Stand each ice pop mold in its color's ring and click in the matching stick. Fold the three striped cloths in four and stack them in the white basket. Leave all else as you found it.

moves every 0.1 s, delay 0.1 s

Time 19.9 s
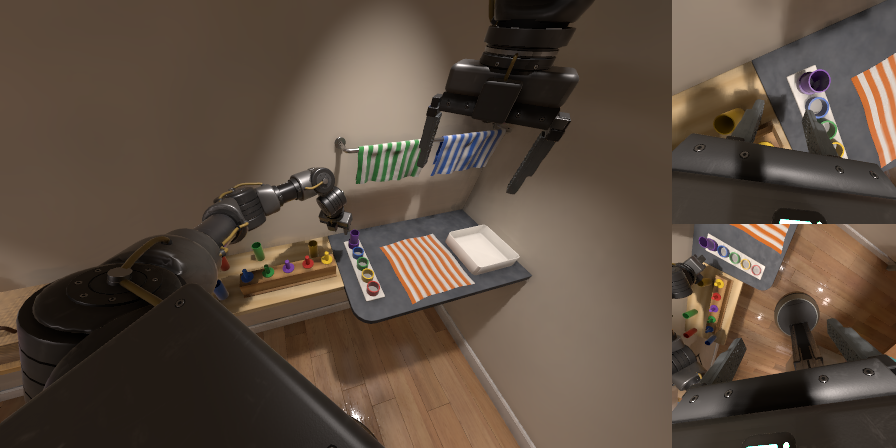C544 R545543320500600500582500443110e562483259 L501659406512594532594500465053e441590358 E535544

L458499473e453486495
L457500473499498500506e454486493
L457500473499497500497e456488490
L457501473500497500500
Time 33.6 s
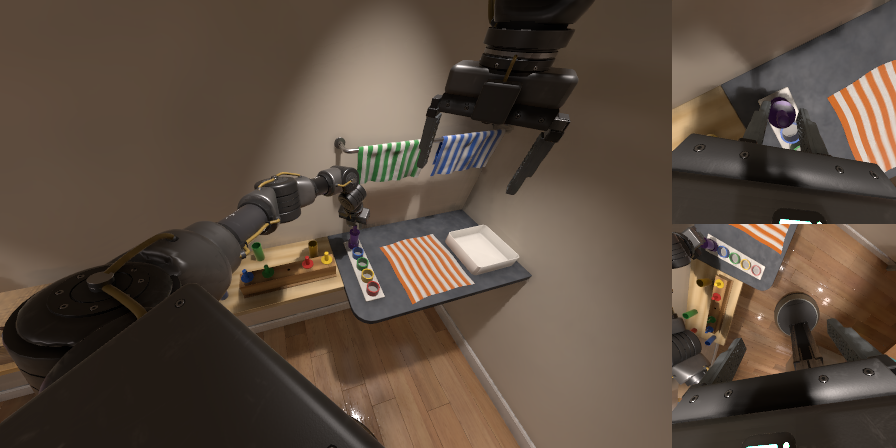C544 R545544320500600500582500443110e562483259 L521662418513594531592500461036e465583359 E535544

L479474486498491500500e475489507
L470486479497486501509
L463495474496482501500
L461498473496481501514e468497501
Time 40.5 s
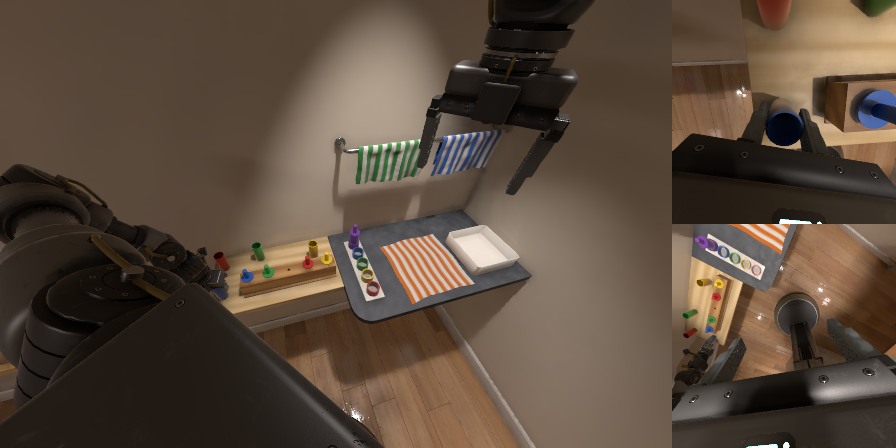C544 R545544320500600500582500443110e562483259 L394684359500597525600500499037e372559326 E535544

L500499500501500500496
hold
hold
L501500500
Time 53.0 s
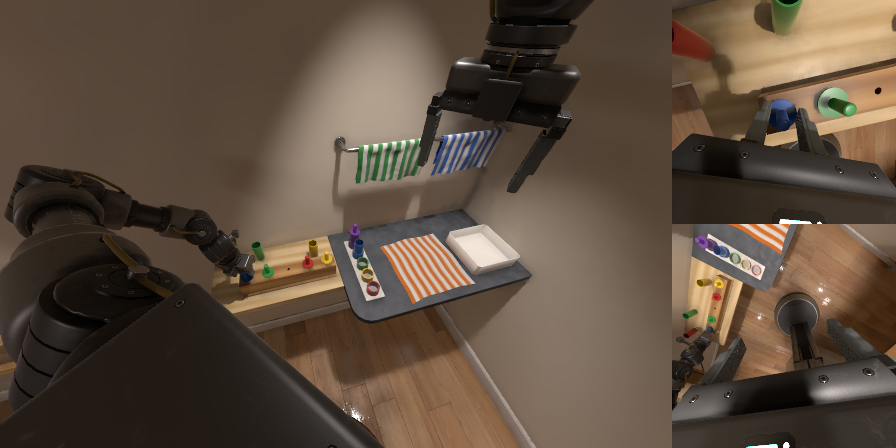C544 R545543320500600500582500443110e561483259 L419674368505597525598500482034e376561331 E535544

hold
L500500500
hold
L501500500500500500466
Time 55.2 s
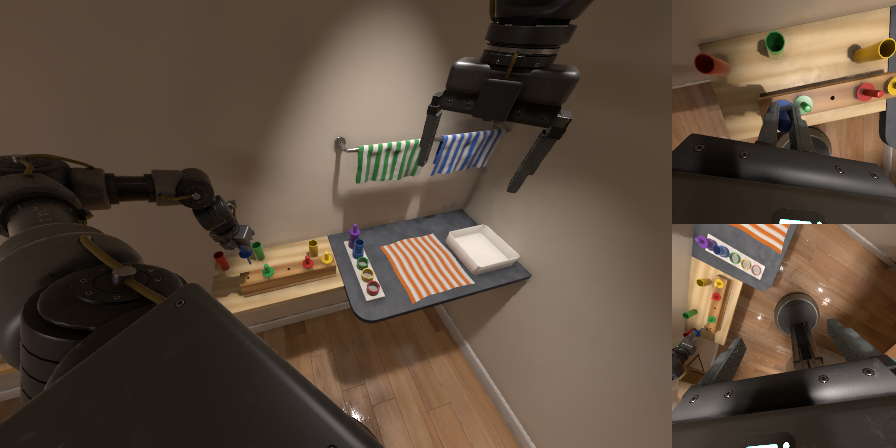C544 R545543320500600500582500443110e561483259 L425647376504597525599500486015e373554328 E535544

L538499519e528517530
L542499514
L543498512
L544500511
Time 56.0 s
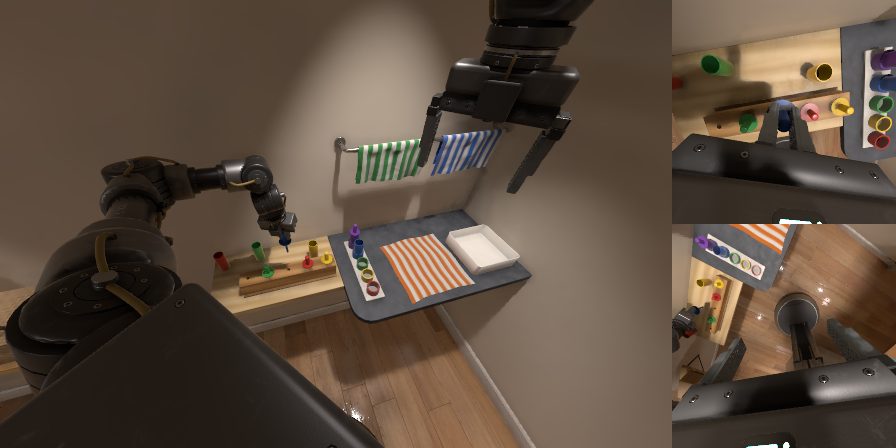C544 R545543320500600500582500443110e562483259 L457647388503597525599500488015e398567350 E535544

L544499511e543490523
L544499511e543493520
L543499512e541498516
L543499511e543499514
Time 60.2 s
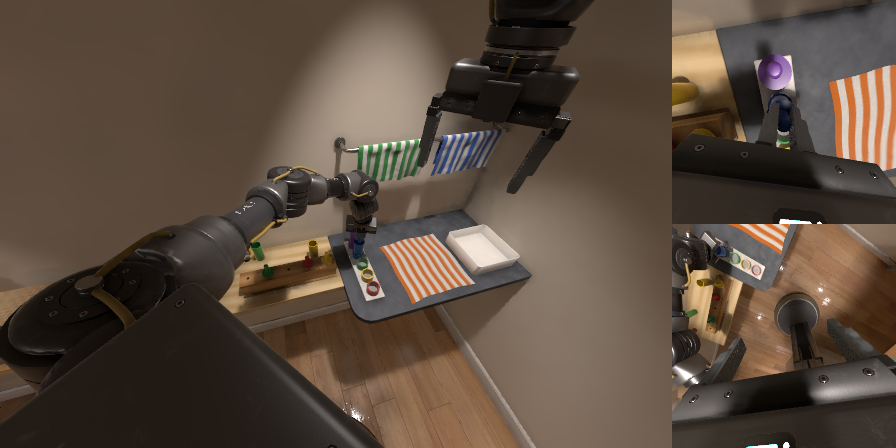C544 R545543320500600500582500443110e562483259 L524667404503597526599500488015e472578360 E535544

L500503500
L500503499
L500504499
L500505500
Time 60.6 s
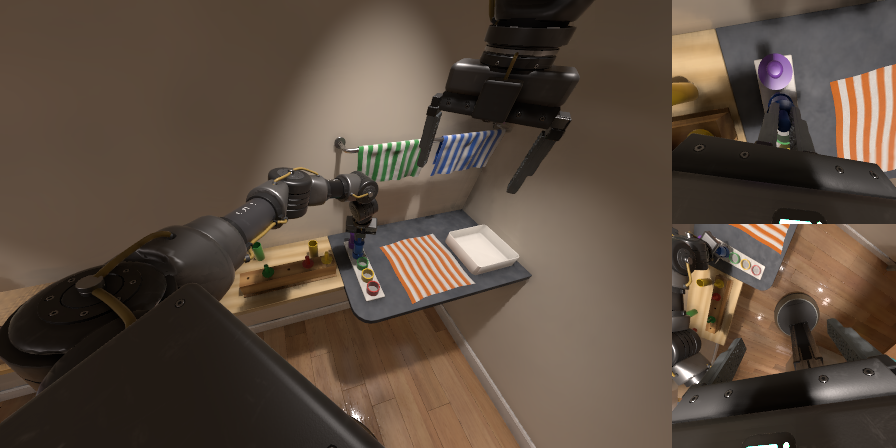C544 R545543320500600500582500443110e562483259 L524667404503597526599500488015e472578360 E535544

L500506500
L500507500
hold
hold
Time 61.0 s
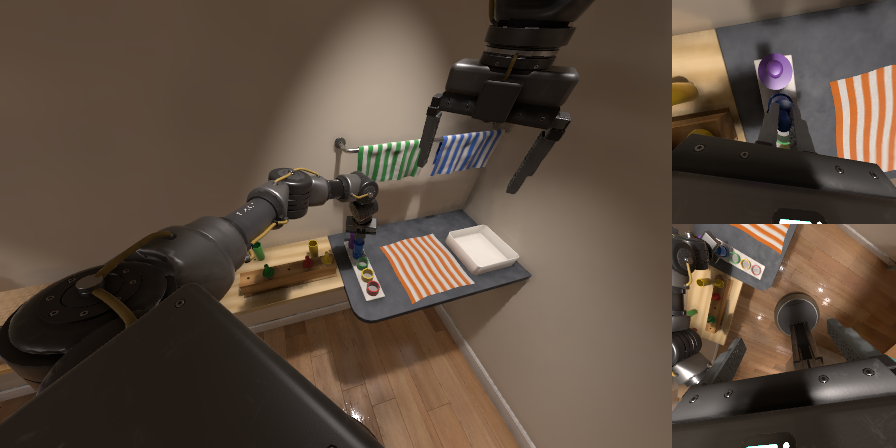C544 R545543320500600500582500443110e562483260 L524668404503597526599500488015e472578360 E535544

L500504500
L500501500
L500499500
L500496500
L500493500
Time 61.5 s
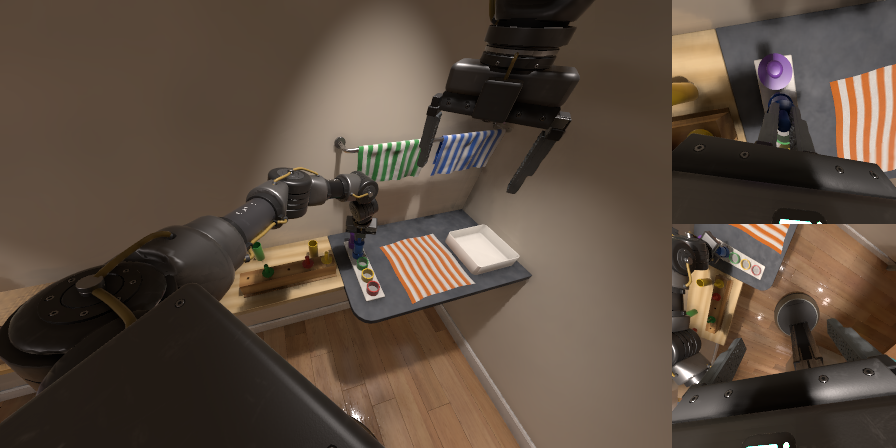C544 R545543320500600500582500443110e562483259 L524667404503597526599500488015e472578359 E535544

L500492500
L500494499
hold
hold
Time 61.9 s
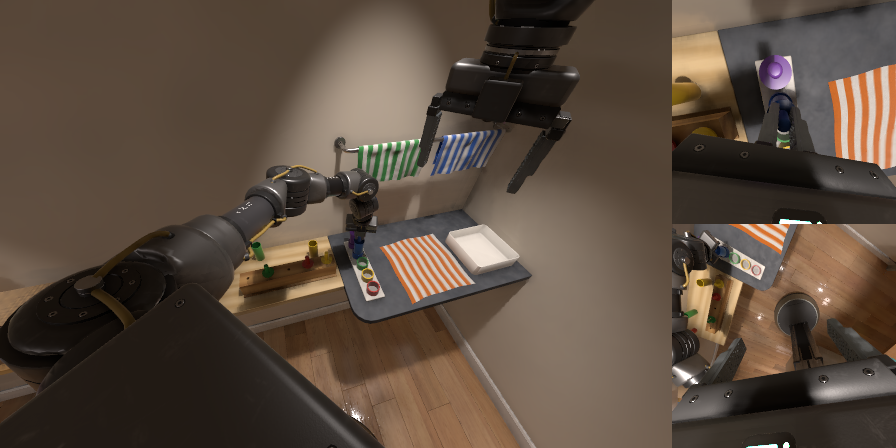C544 R545543320500600500582500443110e562483259 L524665404503597526599500488015e471577360 E535544

L500500500
L500500500
hold
L500501500
L500502500
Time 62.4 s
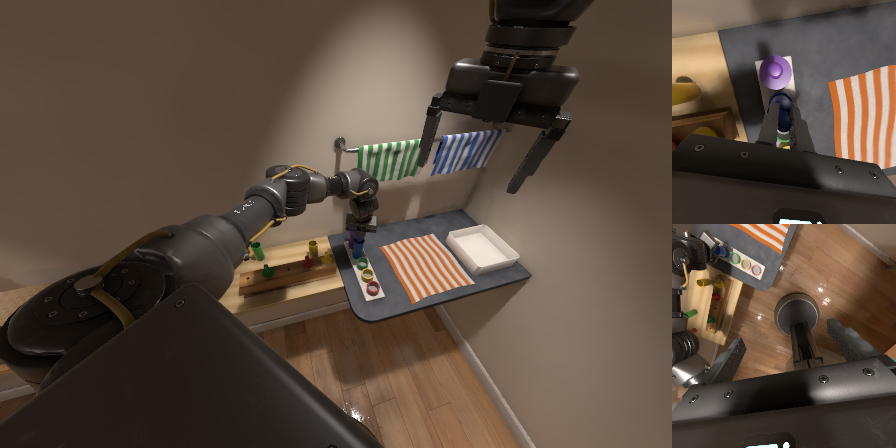C544 R545543320500600500582500443110e562483259 L524665404503597526599500488015e471577360 E535544

L500504500
L500505500
L500505499
L500503499
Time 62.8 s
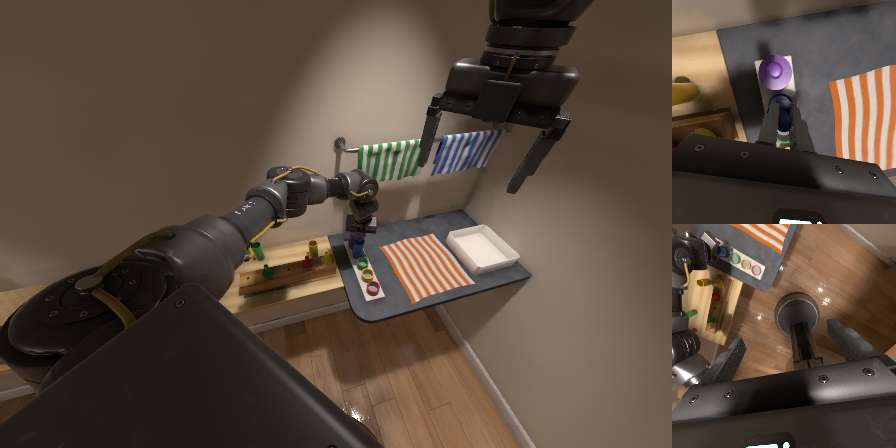C544 R545543320500600500582500443110e562483259 L524666404503597526599500488015e471578360 E535544

hold
L500501500
hold
L500500500
hold
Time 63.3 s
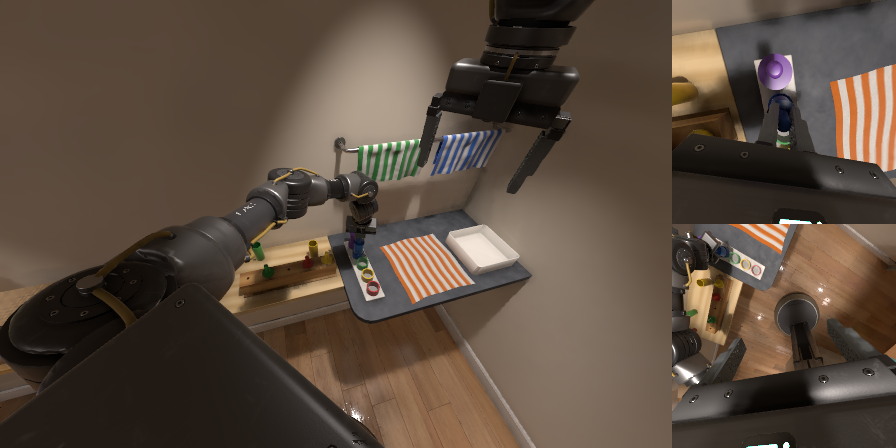C544 R545543320500600500582500443110e562483259 L524667404503597526599500487015e472578359 E535544

L500500500500500500521
hold
hold
hold
hold
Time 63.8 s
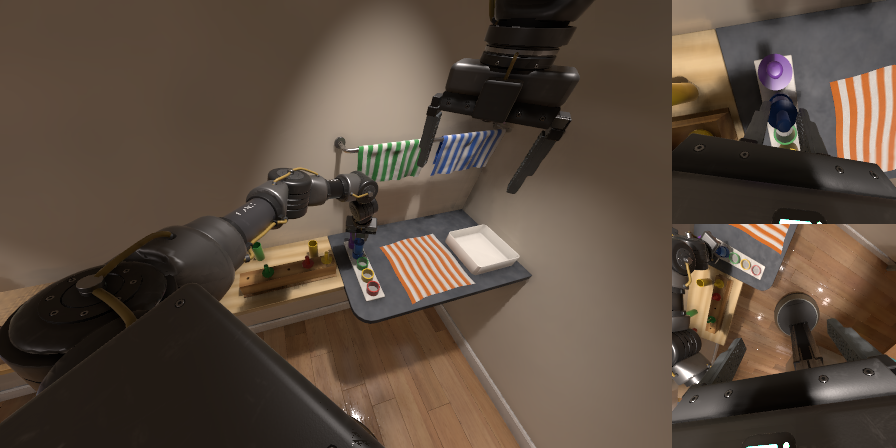C544 R545543320500600500582500443110e562483259 L524667404503597526599500488036e472578359 E535544

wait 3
L500488500
L499476500500500500504
L495466500501498500500
L489465499501496501506e484479507
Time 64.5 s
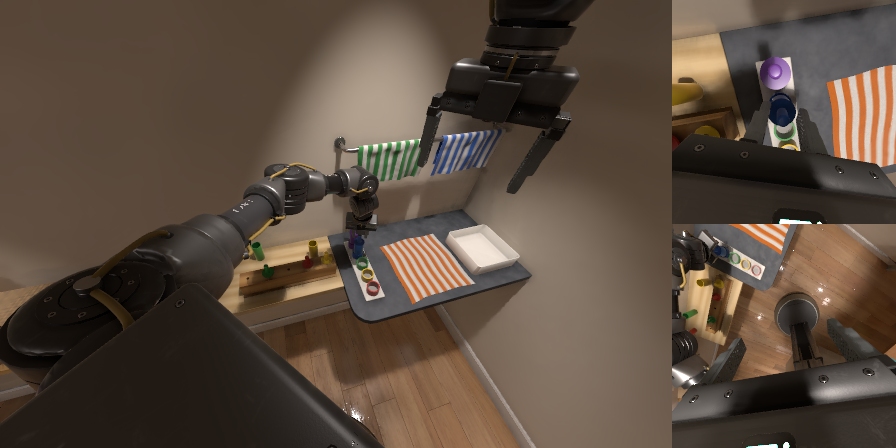C544 R545543320500600500582500443110e561483259 L524662404503597526599500488038e470576360 E535544

L478473498503491501500e477485507
L467485498505486501506e471492506
L459495498506483500500
L457497498506483500503
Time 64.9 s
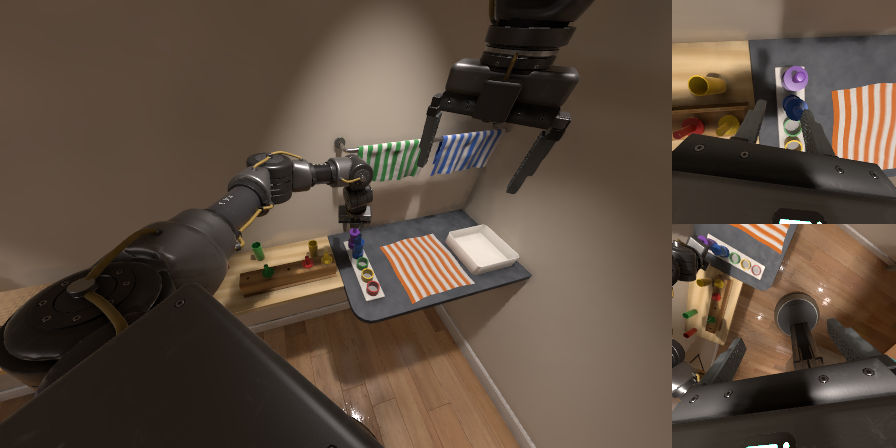C544 R545543320500600500582500443110e562483259 L514652403499595531600501502048e462571363 E535544

L455499498504486500500e465510500
L453501499503490501500e460520496
L450502499502494501500e455519494
L448503500501497500503e452502495
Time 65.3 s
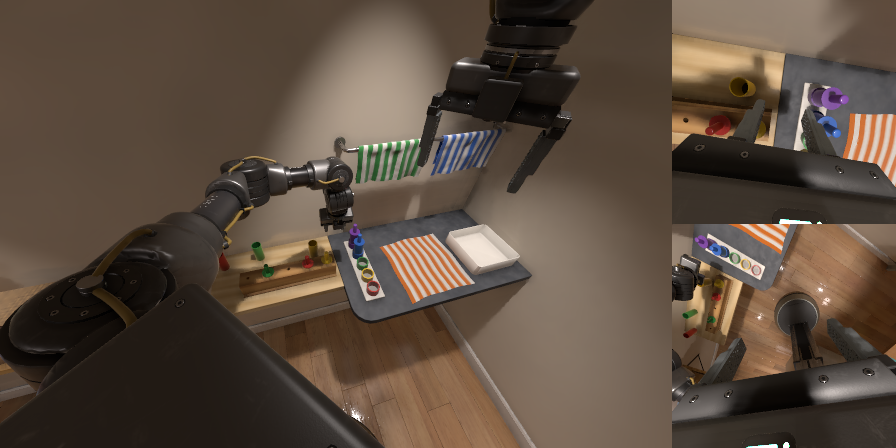C544 R545543320500600500582500443110e561483259 L496652403493593536598500519051e447574363 E535544

L447503500e451487496
L446504500500500500500e452484494
L447504499e453490490
L447504499500500500503
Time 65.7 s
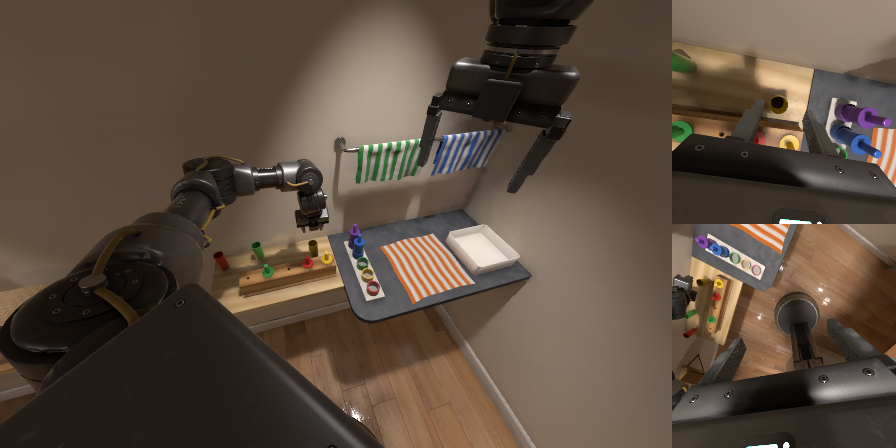C544 R545543320500600500582500443110e562483259 L475653403492593537598500521054e428572361 E535544

L446504500
L446504501
L446504500
L447503500500500500503
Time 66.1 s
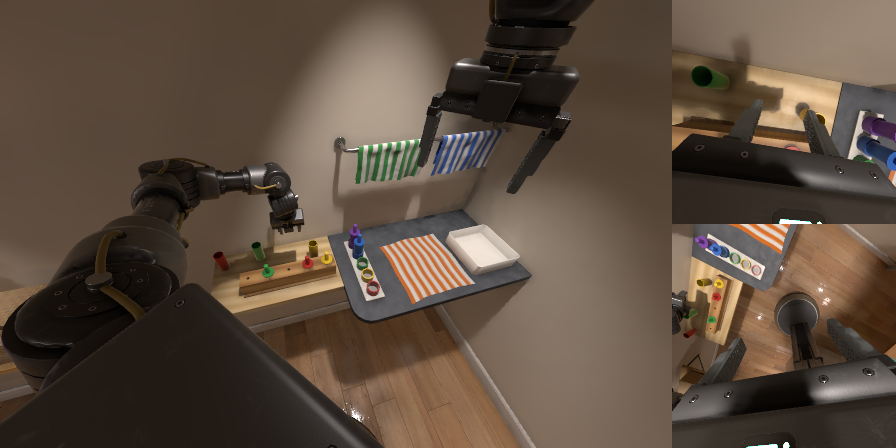C544 R545543320500600500582500443110e562483259 L453655403492593537598500521057e409570355 E535544

L447503500
L448503500
L448505500
L450508500
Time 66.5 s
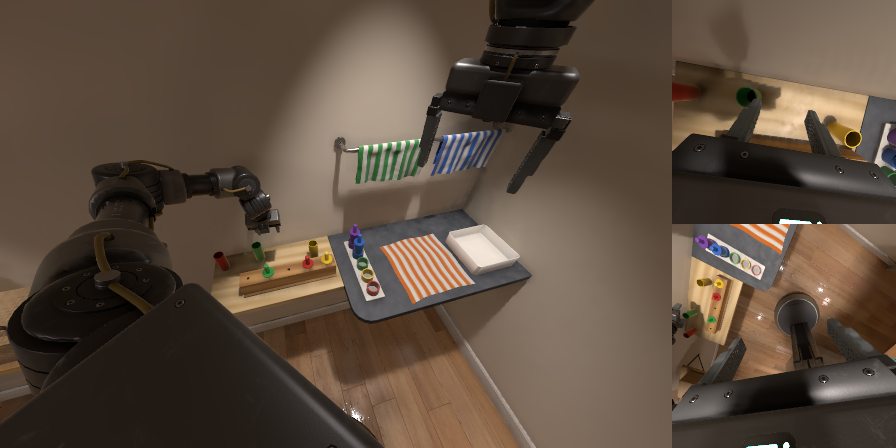C544 R545543320500600500582500443110e562483259 L432657404492593537598500521060e394567347 E535544

L462518500
L475528500500500500505
L489531500
L497526500
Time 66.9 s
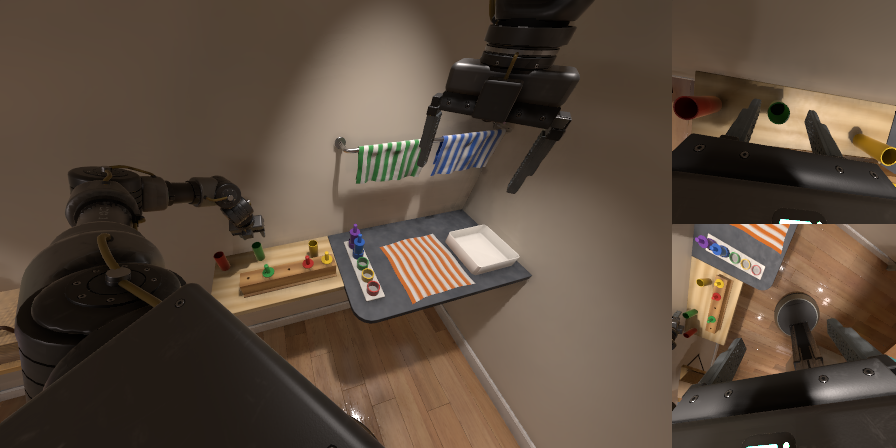C544 R545543320500600500582500443110e562483259 L419665404492593536598500521065e387567342 E535544

L501515499500500500497
hold
hold
hold
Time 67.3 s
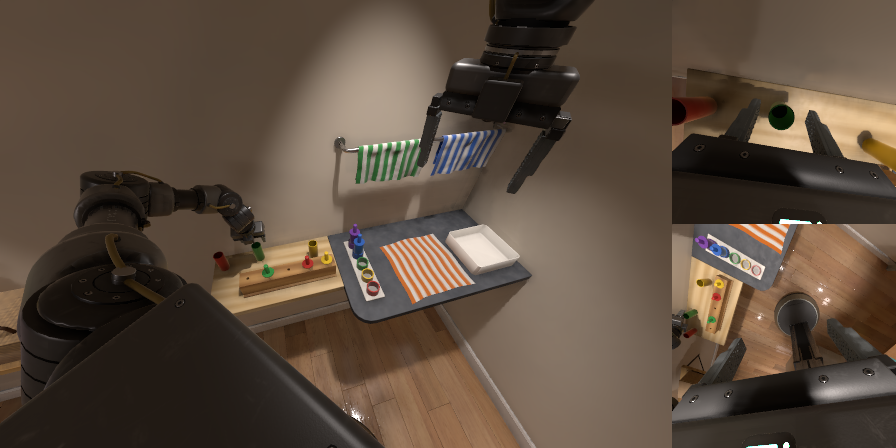C544 R545543320500600500582500443110e562483259 L418670404492593536598500521062e388569342 E535544

hold
hold
hold
hold
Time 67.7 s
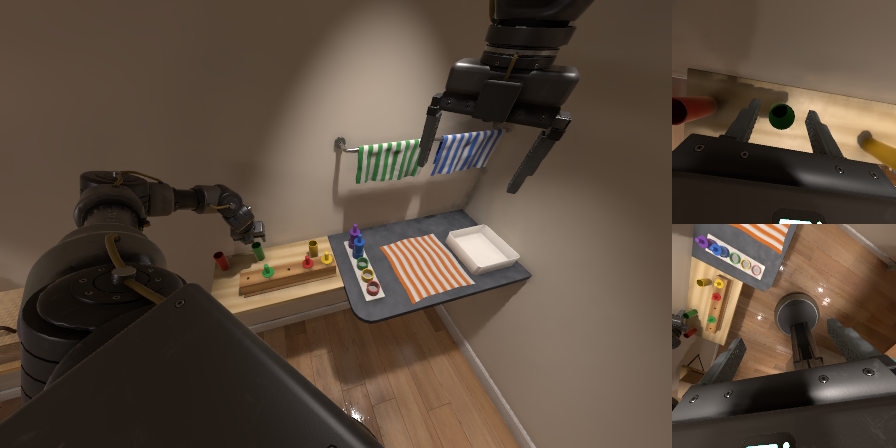C544 R545543320500600500582500443110e562483259 L418670404492593536598500521062e388569342 E535544

L500504500
L500509500500501500503
L500516500
L500519500500500500497e508507505
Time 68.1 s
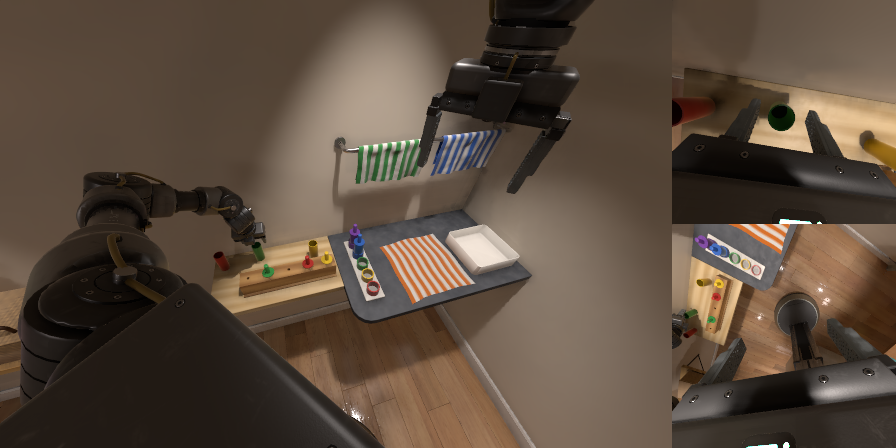C544 R545543320500600500582500443110e562483259 L418673404493593536598500520062e389570342 E535544

L500522500
L501520501501500500493
L500517499
L500512499
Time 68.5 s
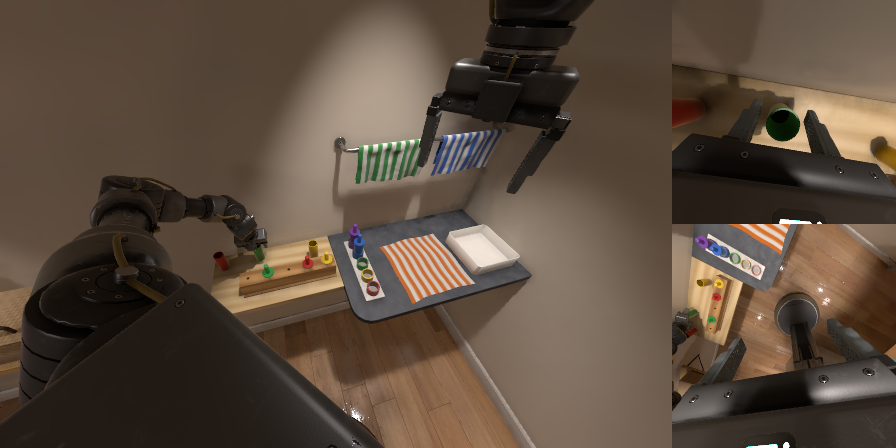C544 R545543320500600500582500443110e562483259 L418681404492593537598500520058e392574344 E535544

hold
hold
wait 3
L501500500500500500496
hold
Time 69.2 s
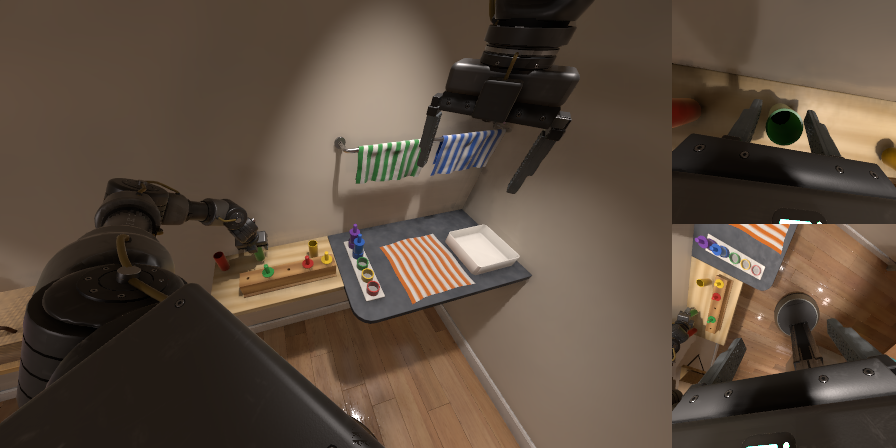C544 R545543320500600500582500443110e562483259 L418683404492593537598500520058e393576344 E535544

hold
L500500499500500500496
hold
L500499500500500500496
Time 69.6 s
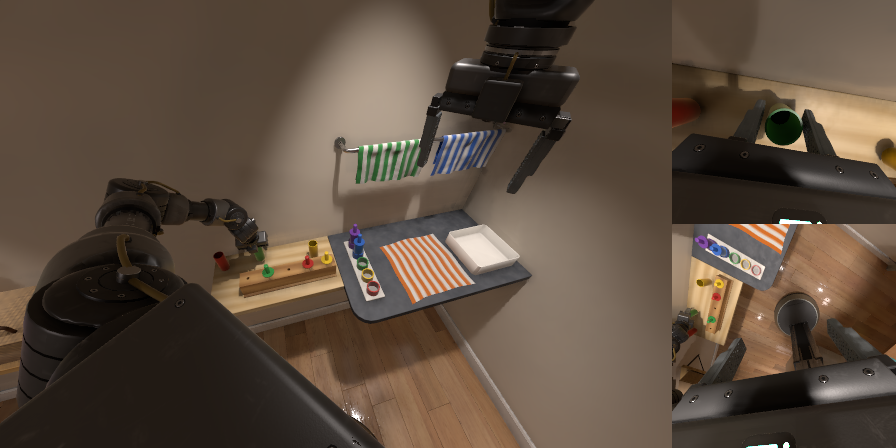C544 R545543320500600500582500443110e562483259 L418683404492593537598500520050e393576344 E535544

L500499500
L500499500500500500496
hold
L500500500500500500496
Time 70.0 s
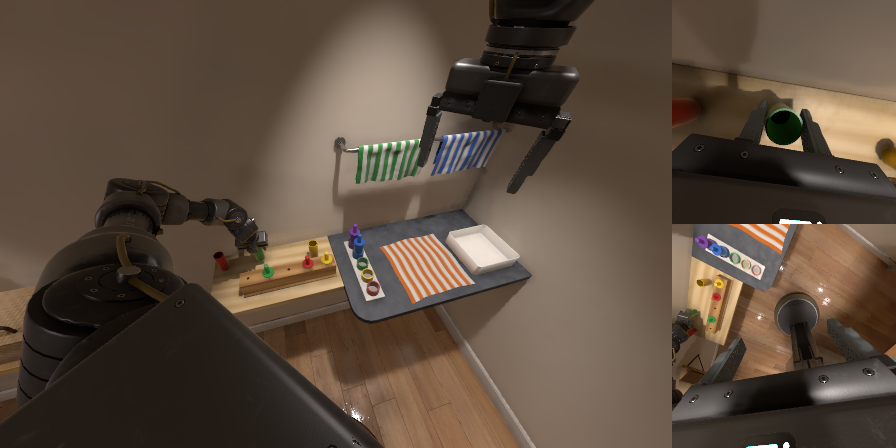C544 R545543320500600500582500443110e562483259 L418683404492593537598500520042e393576344 E535544

hold
L500500500500500500496
hold
L500500499500500500496
hold
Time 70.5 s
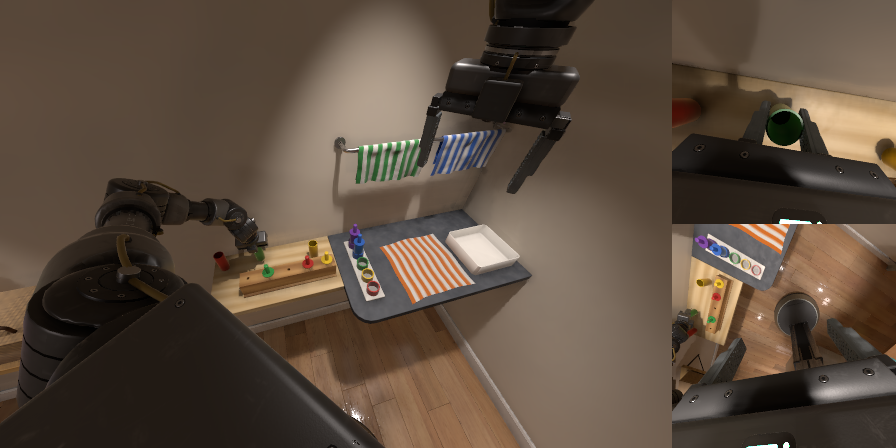C544 R545543320500600500582500443110e562483259 L418683404492593537598500520037e393576344 E535544

hold
hold
L500488500
L500475500
L500459500
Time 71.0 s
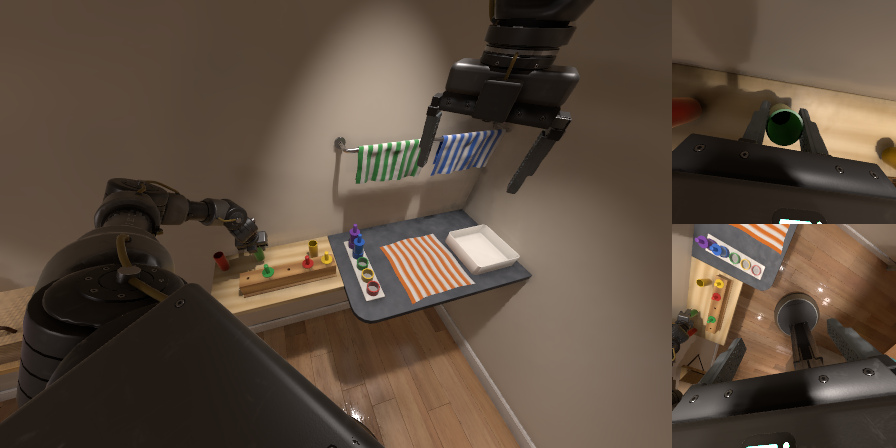C544 R545543320500600500582500443110e562483259 L418682404493593537598500520037e392575344 E535544

L501451500
L502447500
L506449500500501501500
L517460499500504501500
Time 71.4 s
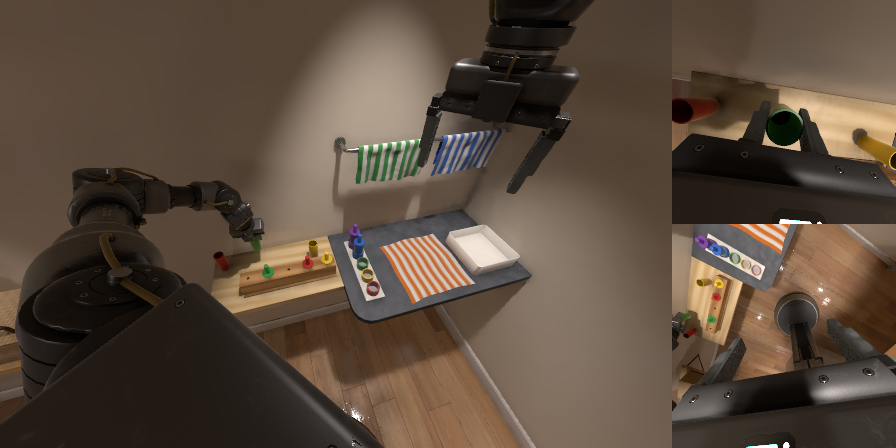C544 R545543320500600500582500443110e562483259 L419664404493593537598500520037e386566341 E535544

L531473499499507500500
L544485498499509500500
L553491498500511500500e523504518
L556495496500511500500
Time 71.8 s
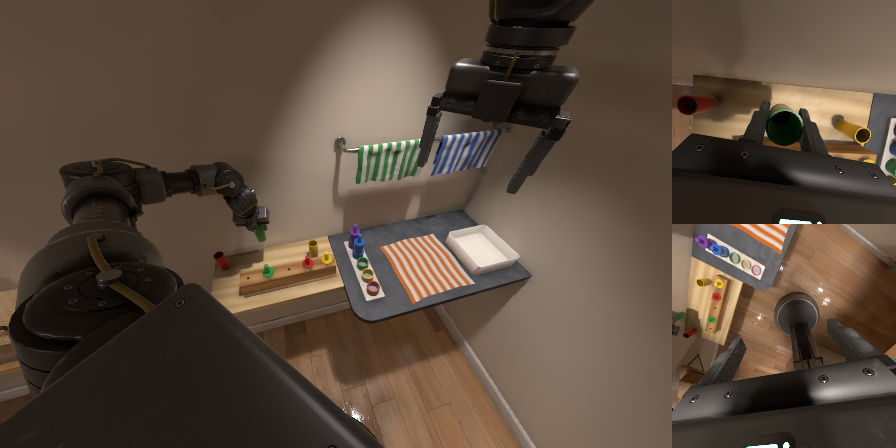C544 R545543320500600500582500443110e562483259 L429652403495593537599500512037e388564343 E535544

L556496495500509500500
L555498493500507500500
L555499493500506500500
L556500493500505500500
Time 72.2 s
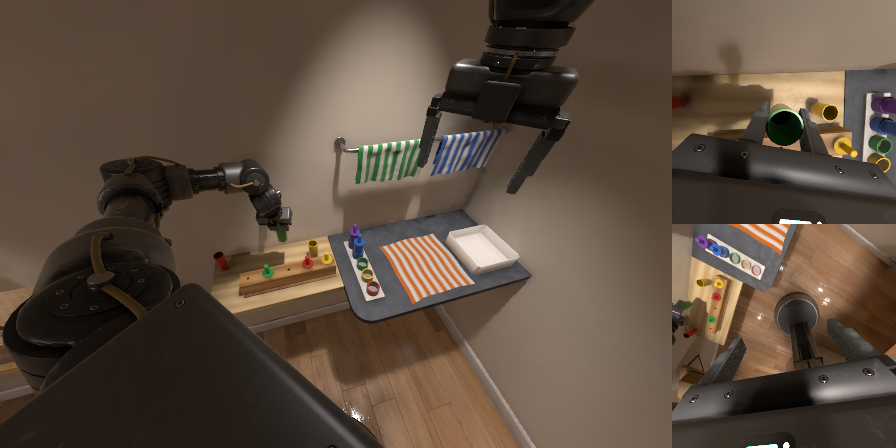C544 R545543320500600500582500443110e562483259 L451650401500593538600500499037e399567350 E535544

L555500493500505500500e543505520
L555500493500505500500e543505518
L555499492500505500500
L555500491500504500500
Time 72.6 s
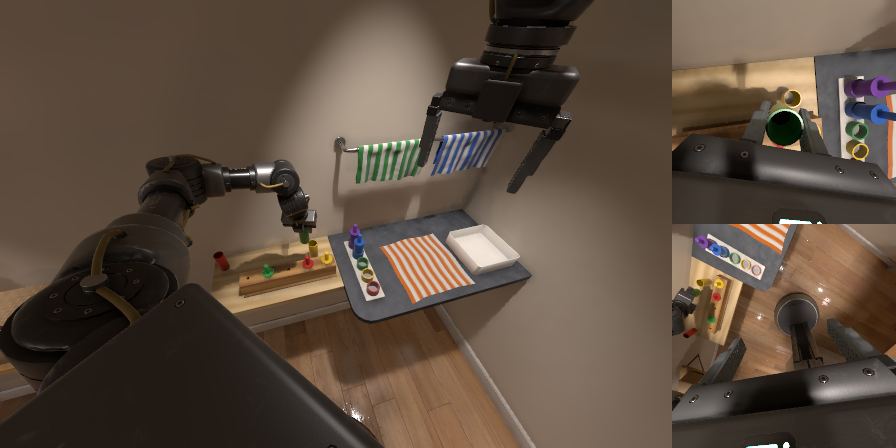C544 R545543320500600500582500443110e561483259 L473650398503593538600500492037e415569358 E535544

L554500492500504500500
L555500493500505500500
L555500493500505500500
L554503493500504500500e549502505
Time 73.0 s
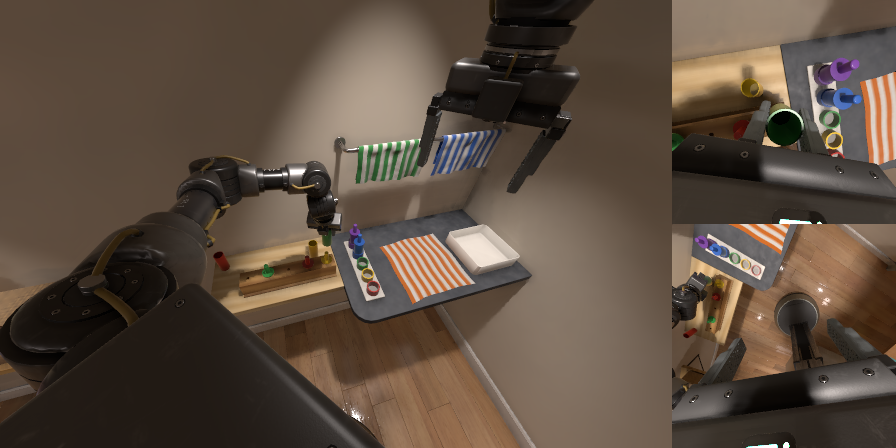C544 R545543320500600500582500443110e561483259 L495650395505593537599500486037e433573362 E535544

L554507492
L552513492
L549519492501501500500
L537528494
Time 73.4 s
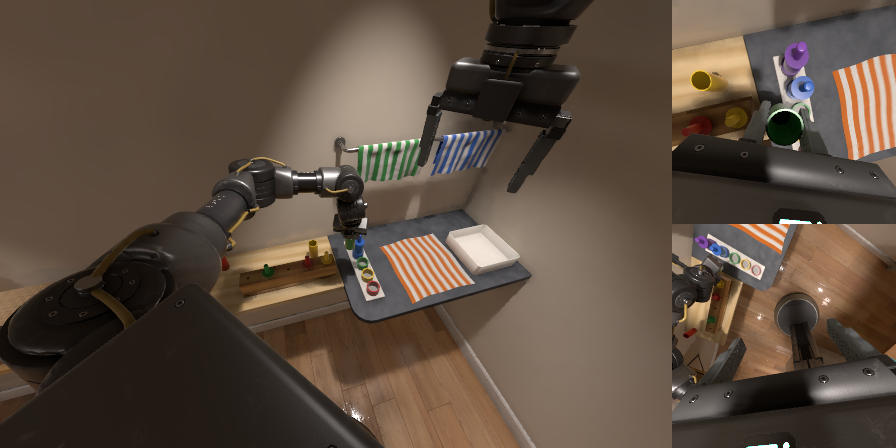C544 R545543320500600500582500443110e561483259 L516653392506593537598500482037e454575363 E535544

L526534496
L513533498
L504527499
L499516500
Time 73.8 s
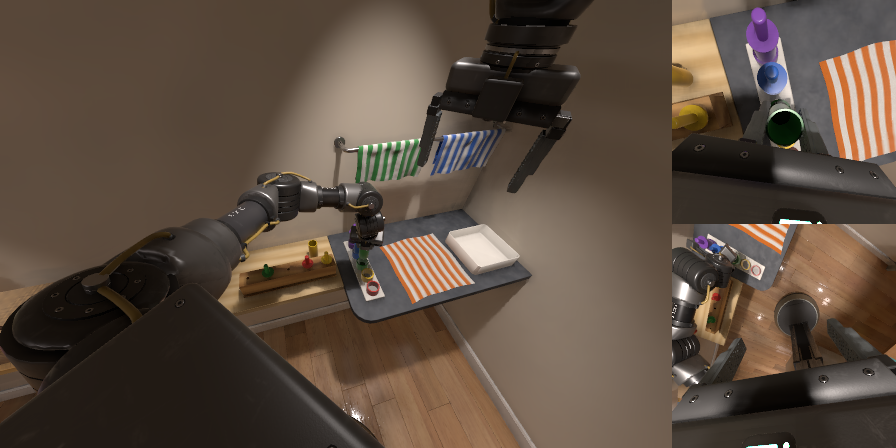C544 R545543320500600500582500443110e561483259 L528665390506593537598501482037e466582360 E535544

hold
hold
hold
L500500500
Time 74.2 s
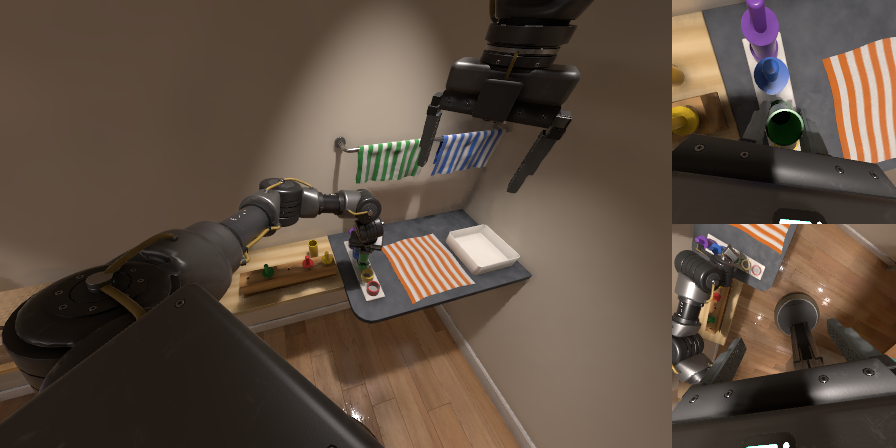C544 R545543320500600500582500443110e561483259 L528669390507592537598500482037e466585359 E535544

L500502500499500500500
L499504500
L499505499
L499505499
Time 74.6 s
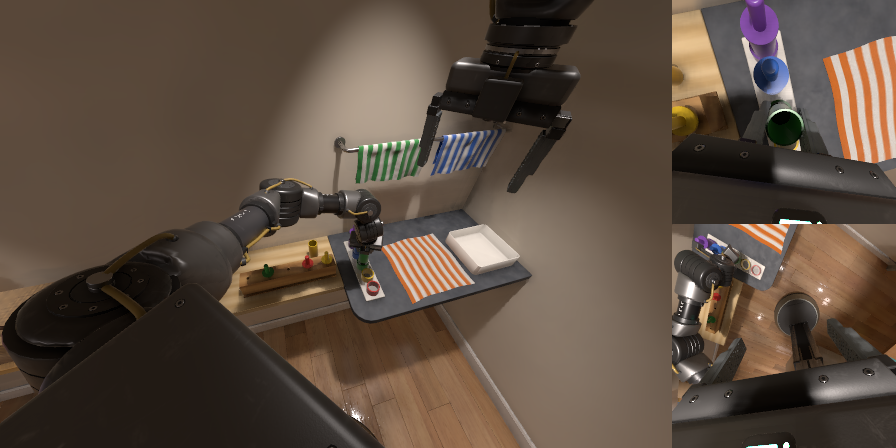C544 R545543320500600500582500443110e561483259 L528670390507593537598500482037e466585359 E535544

L500506499
L500506500
L500506500
L500506500
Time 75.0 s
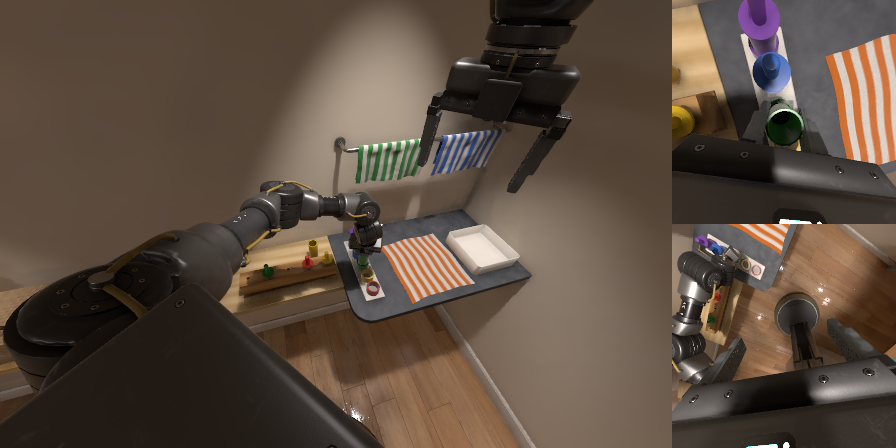C544 R545543320500600500582500443110e561483259 L528672390507593537598500482037e466586358 E535544

L500506499
L500506499
L500506499e502500499
L500506500
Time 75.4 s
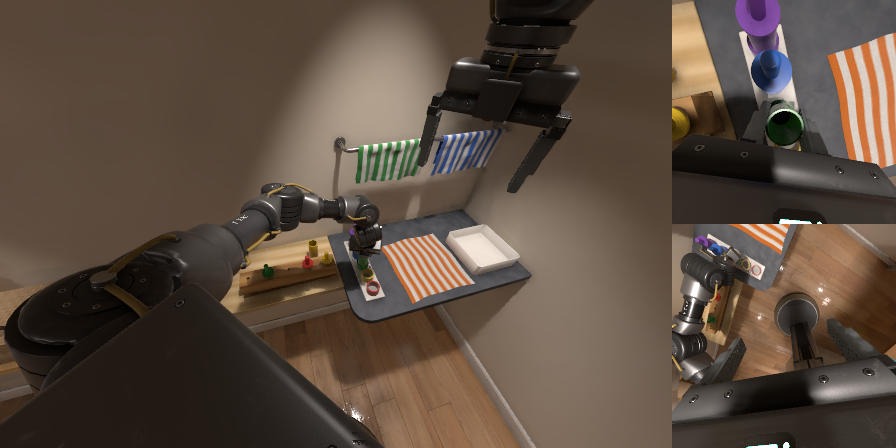C544 R545543320500600500582500443110e561483259 L528675390507593537598500482037e466588358 E535544

L500506500
L500506499
L500506499
L500506499
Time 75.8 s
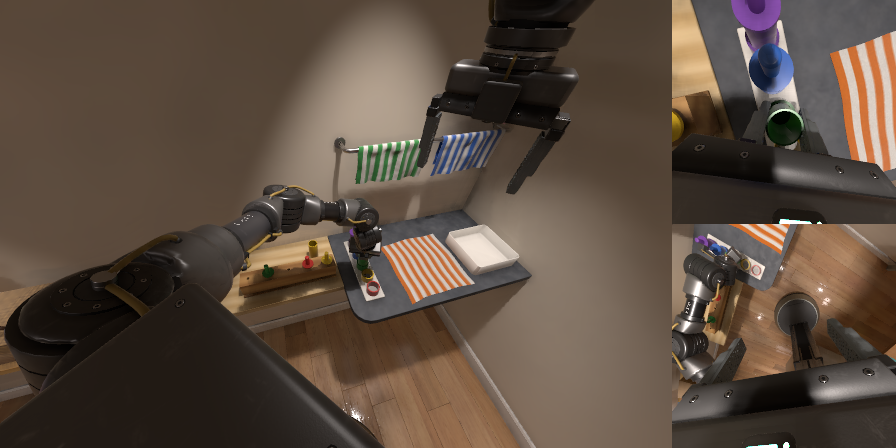C544 R545543320500600500582500443110e562483259 L528678390507593537598500482037e467589357 E535544

L500506500
L500506500
L500505499
L500503499
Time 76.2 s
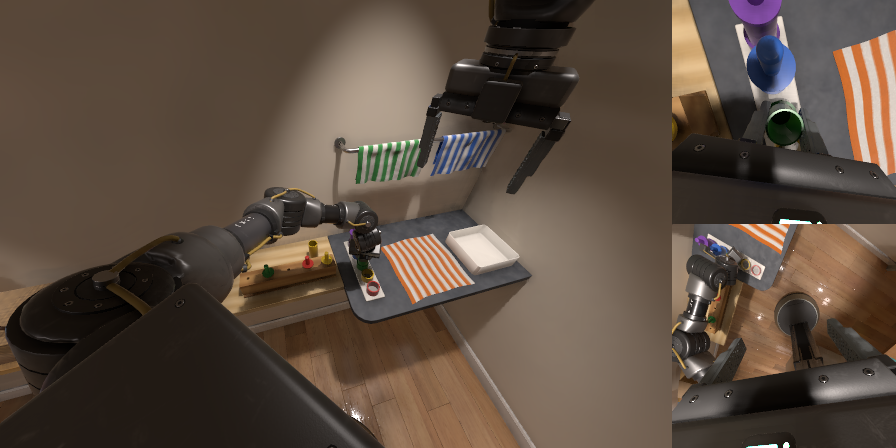C544 R545543320500600500582500443110e562483259 L528680390507593537598500482037e467590356 E535544

L500500500
hold
hold
hold
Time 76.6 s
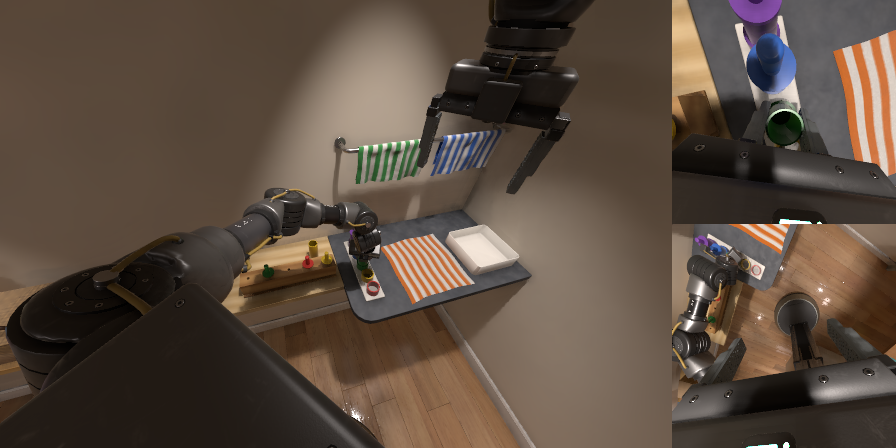C544 R545543320500600500582500443110e562483259 L528680390507593537598500482037e467590356 E535544

hold
hold
L500500499500500500514
hold
hold
